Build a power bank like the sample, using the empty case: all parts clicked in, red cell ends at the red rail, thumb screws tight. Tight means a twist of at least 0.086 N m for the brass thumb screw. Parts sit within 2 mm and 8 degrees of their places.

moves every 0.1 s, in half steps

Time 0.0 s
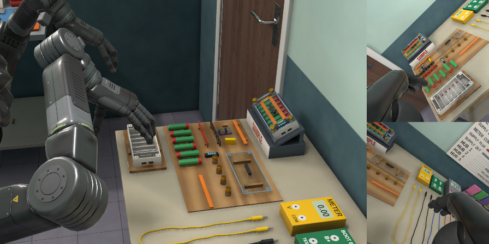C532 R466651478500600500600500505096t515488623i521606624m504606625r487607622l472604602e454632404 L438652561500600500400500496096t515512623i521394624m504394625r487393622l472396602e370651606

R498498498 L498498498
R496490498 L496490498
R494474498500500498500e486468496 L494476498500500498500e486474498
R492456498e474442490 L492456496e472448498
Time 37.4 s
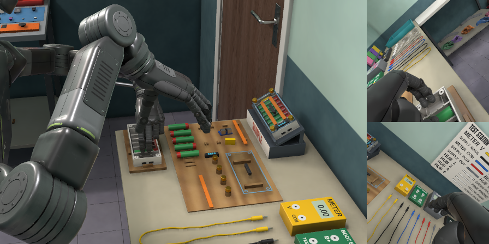C532 R493629452500600500598500519096t515488623i521606624m504606625r487607622l472604602e451616379 L473706549502598482485518597021t515471624i524435625m506435625r490460561l478461556e402671617

L502496478r500500502l501501503
L500502488508498500500r500500502
L500504494502500500500r500500502l500500502
L498504498r500500502
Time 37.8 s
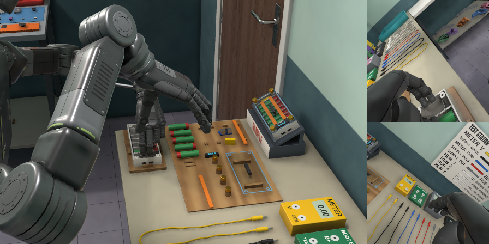C532 R493629452500600500598500519096t515488623i521606624m504606625r487607622l472604602e451616379 L473707547502599488484512598022t515471624i524435625m506435625r490460564l479461559e406670615

L498506500r500500502
hold
hold
L514486502502500500500
L534472506504500500500t500502500
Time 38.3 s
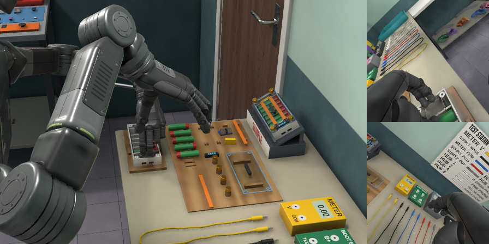C532 R493629452500600500598500519096t515488623i521606624m504606625r487607622l472604602e451616379 L474707547501599488484512598021t515471624i524435625m506435625r490460566l479461559e407670615

L570468513506498500500e558484477
L596480519510498502500e581484463
L614496522514496502500t500499500e593484449
L612510520514496502500t500499500
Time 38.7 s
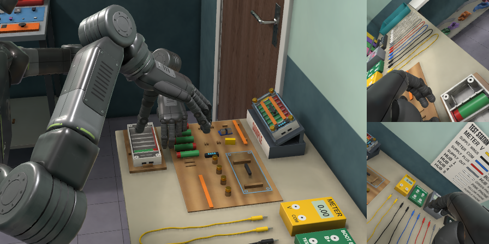C532 R493629452500600500598500519096t515488623i521606624m504606625r487607622l472604602e451616379 L491703550500600494483506598023t515472624i524435625m506435625r490460566l479461559e421668608

L582524515512498500500
L546536509
L516528504
L504514502
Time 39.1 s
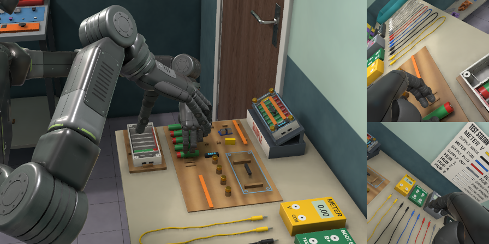C532 R494629452500600500598500519096t515488623i521606624m504606625r487607622l472604602e451616379 L502709552499600499482500598022t515472624i524435625m506435625r490460566l479461559e429668601

hold
hold
hold
L498508500
L498516502502498500500
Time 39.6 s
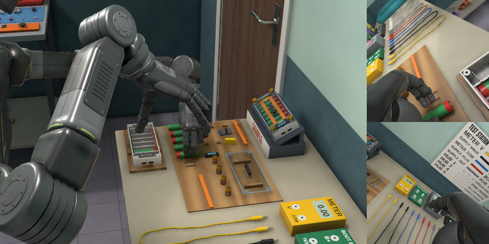C532 R493629452500600500598500519096t515488623i521606624m504606625r487607622l472604602e451616379 L503710553500600500482500598022t515472624i524435625m506435625r490460566l479461559e429668601

L498522502
L498520500
L498516500
L498508500
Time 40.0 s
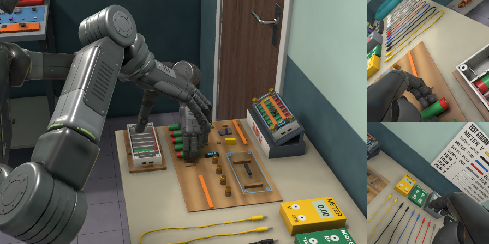C532 R493629452500600500598500519096t515488623i521606624m504606625r487607622l472604602e451616379 L503714553500600500481500598022t515472624i524435625m506435625r490460566l479461559e429670601

hold
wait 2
Lt500499500i500501500m500501500
Lt501490498i499504499m500505499r500500499l500500499
Lt500499500i500501500m500502500r500500501l501500500
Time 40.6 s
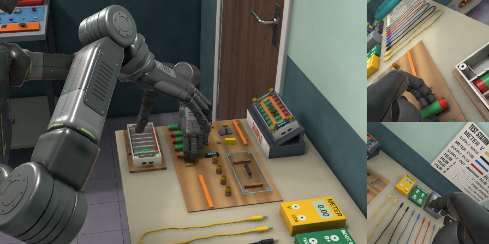C532 R493629452500600500598500519096t515488623i521606624m504606625r487607622l472604602e451616379 L503714553500600500481500598018t515469624i524436625m506437625r490460565l479461559e429670601

Lt500495499i500502500m500502499r499500500
Lt502481493i499509497m499509496r500500498l500500498
Lt504467485i498516494m499516492r500500497l500500497
Lt504468485r500500497
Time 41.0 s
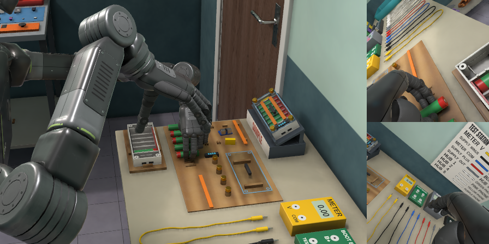C532 R493629452500600500598500519096t515488623i521606624m504606625r487607622l472604602e451616379 L503714553500600500481500598013t515466623i524438624m506438624r490460564l479461558e429670601

Lt504470486i497515495m499516493r500500497l501499498
Lt503472487i497514495m499515493r500500497l501499498
L498494498t503476490i498512496m499513495r500500497l500499498
L498480498t502480493i499510497m500510496r500500497l500500498
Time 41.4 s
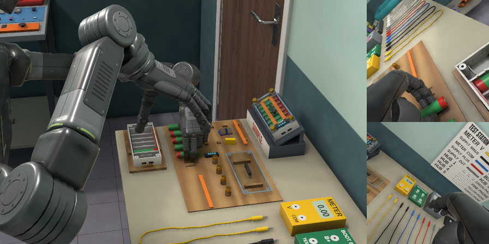C532 R493629452500600500598500519096t515488623i521606624m504606625r487607622l472604602e451616379 L503714553500600500481500598012t515466623i523438625m506439624r490460561l479460555e429670601

L498456500500496498500t501484495i499507498m500508497l500500498
L492440502502480500500t501488496i499506498m500506497r500499498l500499498
L482438502504452500500t500492497i500504499m499505498l500499498
L474452502504430502500t500494498i500503499m499503498r500499498e453474547
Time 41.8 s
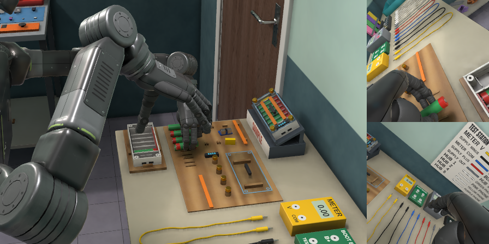C532 R494629452500600500598500519096t515488623i521606624m504606625r487607622l472604602e451616379 L501705553500600502468498595013t515466623i523438625m506438625r490459558l479459552e426667604

L470474504504420502500t500493498m500504498r499499499l500499499
L470490504504418504500t501488496i499505498m500506497
L472498502504418506500t501483495i499508498m500508497r500498499
L474498502502416506500t502481493i499508497m500509496
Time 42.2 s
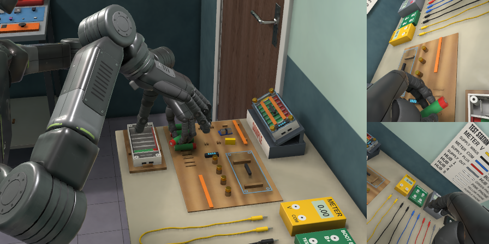C532 R493629452500600500598500519096t515488623i521606624m504606625r487607622l472604602e451616379 L496702554496600504424494565013t515466623i523438625m506438624r490458556l478458551e417664612

L472498502502416506500t502481493i499509497m499510496
L472498504502418506500i499510497
L472498504502418506500t501483494i499509497
L472498504500418508500t501484495m500509497r499500500
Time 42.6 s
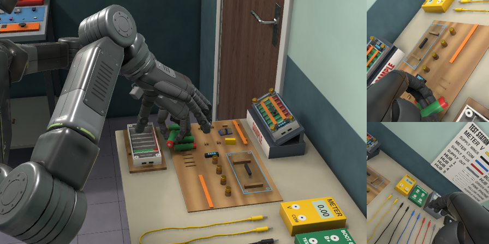C532 R493629452500600500598500519096t515488623i521606624m504606625r487607622l472604602e451616379 L490702554490600502402490515013t515466623i524438625m506439624r490457556l478458551e416664613

L472498504500418508500t501485495i499508498m500508497
L472498504498418508500t501487495i499507498m500507497
L470498504498418506500t500489497i499505499m500506498e530508476
L470498506498418508500t500491497m500505498e530504478
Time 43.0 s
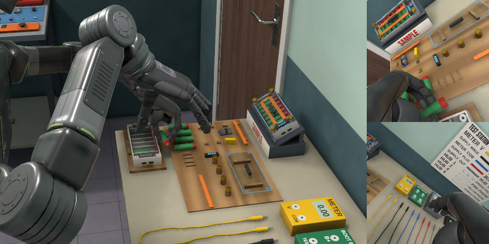C532 R494629452500600500598500519096t515488623i521606624m504606625r487607622l472604602e451616379 L485702555487599493409486461013t515467624i524438625m506439625r490457556l478458551e420666609

L470498506496416508500t500492498i499504499e532486482
L470498504496416508500t500493498i499503499m500504498e534470486
L470498506496418506500t500494498i500503499m500504499e530458492
L468498506494418506500i500502499m500503499e526456494
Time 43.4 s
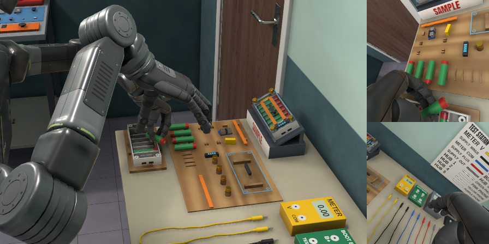C532 R494629452500600500598500519096t515488623i521606624m504606625r487607622l472604602e451616379 L480702556490598484443481420014t515467624i523438625m506438625r490457556l478458551e425662607

L468498506492416504500e520454496
L468498506492416504500e516454498
L468500506494420502500t500490498i499505499m500506498e512454500
L472506504494430502500t501488496i499506498m499507497e508462500
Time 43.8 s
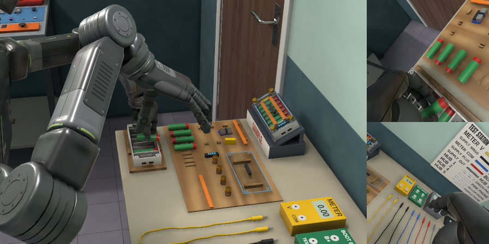C532 R493629452500600500598500519096t515488623i521606624m504606625r487607622l472604602e451616379 L474702556500597476494476403014t515467624i523438625m507438625r490457556l478458551e428653607

L478516504496448502500e502472502
L486518502496470502500t501490497i500504499m500505498e500484502
L494510502498488500500t500491498
Lt500490497m500505498
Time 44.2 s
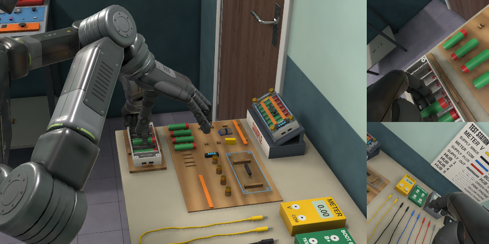C532 R493629452500600500598500519096t515488623i521606624m504606625r487607622l472604602e451616379 L471705557505597474519474405013t515467624i524438625m507439625r490457556l478458551e429649607

L498498500500500500500t500491498
Lt500493498i499503499m499504498
Lt500496499i499502500m500503499
L498502500t500497499i500501500m500502499r500500501l501501501
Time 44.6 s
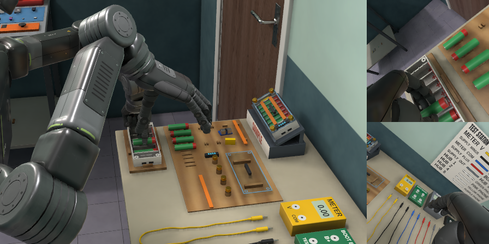C532 R493629452500600500598500519096t515488623i521606624m504606625r487607622l472604602e451616379 L471705557505597475519474405014t515467624i524438625m506438625r490457556l478458551e429650607

L498508500502502500500r500501502l501501502e504492498
L498512500t500498499i500501499m500501499r500501503e504486498
L500510500500502500500r500501503l500501502e504486498
L500508502t500496499m500502499l500501502
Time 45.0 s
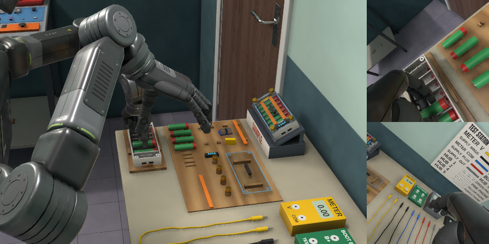C532 R494629452500600500598500519096t515488623i521606624m504606625r487607622l472604602e451616379 L472707557505597475518475405015t515468624i524438625m506438625r490458559l478459553e429648607

L498508502t501492498i499503499m500504499
L498506502t501486496i499506499m499507498r500500499l501500499
L498504500t502482494i499509497m499510496r500499498l501499498
L498502500t501484494m499509496r500499497
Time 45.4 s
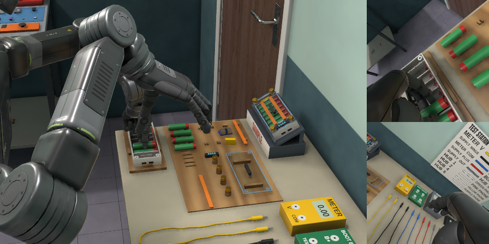C532 R493629452500600500598500519096t515488623i521606624m504606625r487607622l472604602e451616379 L472709557505597475518474405013t515466624i523438625m506439625r490458559l479459553e429648607

Lt501486496i499507498m500508497l500499498
Lt501489497i499505499m500506498r500499498
Lt501490497
Lt500492498i499504499m500505498
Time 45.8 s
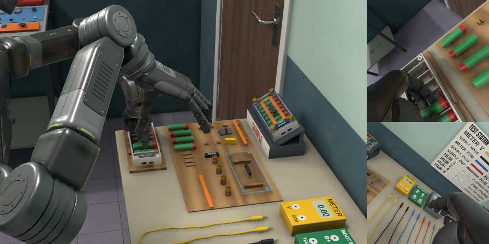C532 R493629452500600500598500519096t515488623i521606624m504606625r487607622l472604602e451616379 L472709557505597475517474405013t515467624i523439625m506439625r490457556l478458551e429648607

Lt500496499i500502499m500503499
Lt500499500i501500500m500501500
Lt500501500i500499500m500499500
Lt500501500i500499500m500498500
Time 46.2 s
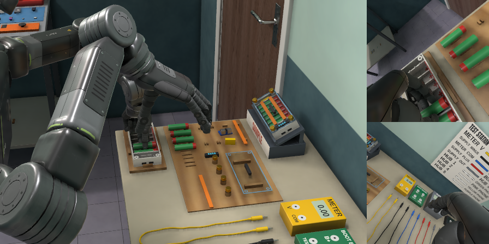C532 R493629452500600500598500519096t515488623i521606624m504606625r487607622l472604602e451616379 L472709557505597475518474405015t515467624i524437625m506438625r490457556l478458551e429648607

Lt500502500i499498500m500497500
Lt500502500
Lt500503500i500499500
Lm500498500
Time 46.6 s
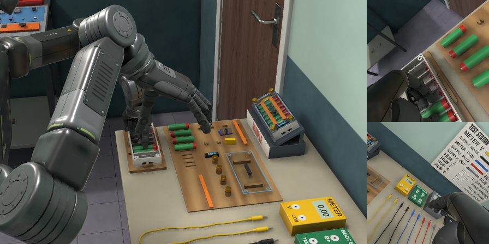C532 R493629452500600500598500519096t515488623i521606624m504606625r487607622l472604602e451616379 L472709557505597475518474405017t515468623i523435625m506437625r490457556l478458551e429648607

L498494496504500500500t500503500
L498486494510500502500t500503501i500501500e518484484
L500482486516500502500e532470472
L504482478520500504500i500500499r500502503l500501501e545462461
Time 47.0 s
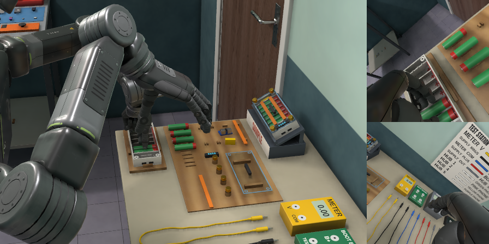C532 R493629452500600500598500519096t515488623i521606624m504606625r487607622l472604602e451616379 L472707555504598482518481403021t515471624i524436625m506435625r490457556l478459551e432646604

L504488474518500504500i500499500r500503504l501502506e545466457
L502494480r500502506e530474468
L500502488504500500500l500501502e516482482
L498506496r500501503l500500502e506488494
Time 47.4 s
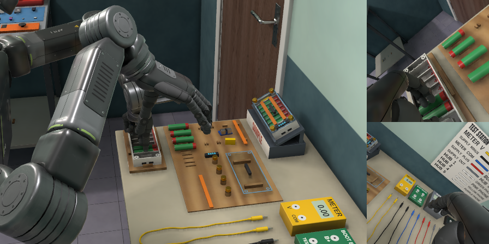C532 R494629452500600500598500519096t515488623i521606624m504606625r487607622l472604602e451616379 L472707552502599488518488402022t515471624i524435625m506435625r490460562l479461557e438640598

L500506500r500500502e504486494
L498504502r500500502e502484496
L498506500l500500502e502488498
Lr500500502
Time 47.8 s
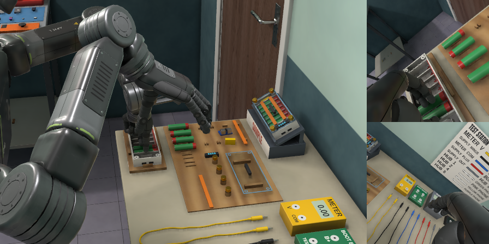C532 R493629452500600500598500519096t515488623i521606624m504606625r487607622l472604602e451616379 L472707552503599489518488402021t515471624i523436625m506435625r490460565l478461559e439637597

Li501498501
hold
hold
L504488508i501497501e498482500
L512474520500500502500e494458502
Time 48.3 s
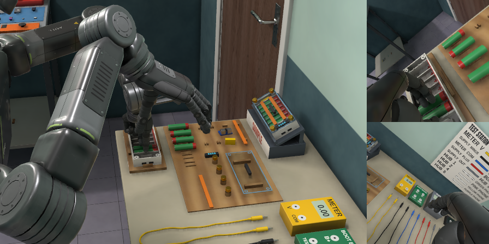C532 R493629452500600500598500519096t515488623i521606624m504606625r487607622l472604602e451616379 L472707552502599489518488402022t515471624i524435626m506435625r490460566l478461560e439636597

L527468546504500500500e488442504
L541476571506500500500i499501499e484452508
L549486587508500500500
L553494593508500502500
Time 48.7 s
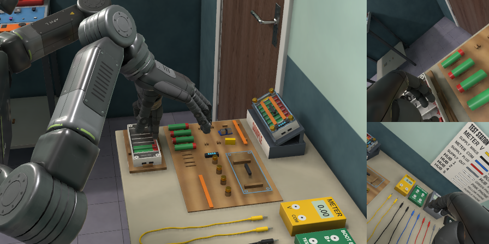C532 R493629452500600500598500519096t515488623i521606624m504606625r487607622l472604602e451616379 L480702564502600492518492402022t515471624i524435625m506435625r490460566l478461560e436627599

L555498593508500502500
L555502591508500502500
L553508589510500500500
L547516581508500500500
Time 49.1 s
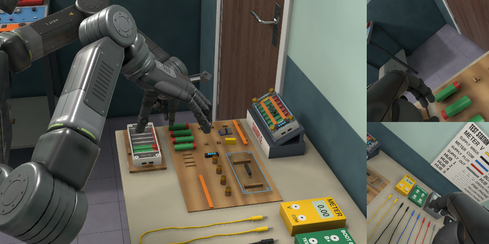C532 R494629452500600500598500519096t515488623i521606624m504606625r487607622l472604602e451616379 L491703582500600497518497402022t515471624i523435625m506435625r490460566l478461560e435629601

L531528556506500500500
L516534528
L506526510
L500510502
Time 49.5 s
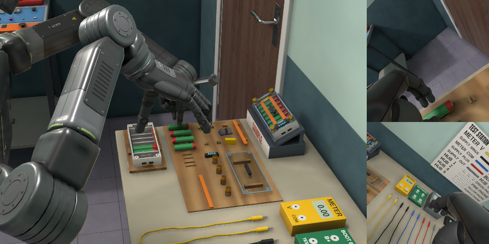C532 R494629452500600500598500519096t515488623i521606624m504606625r487607622l472604602e451616379 L496709590499600500518500402022t515471624i523435625m506435625r490460566l478461560e436633600

hold
hold
L498508500500500498500
L496518500
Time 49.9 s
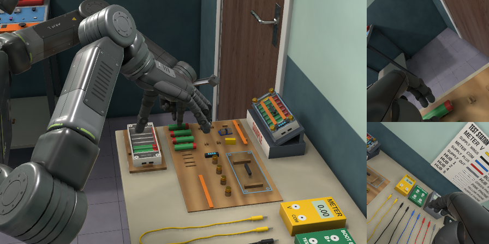C532 R493629452500600500598500519096t515488623i521606624m504606625r487607622l472604602e451616379 L496710590500600500518500402022t515471624i523435625m506435625r490460566l478461560e436633600

L496524500500500498500
L498520500
L498514498
L498508498
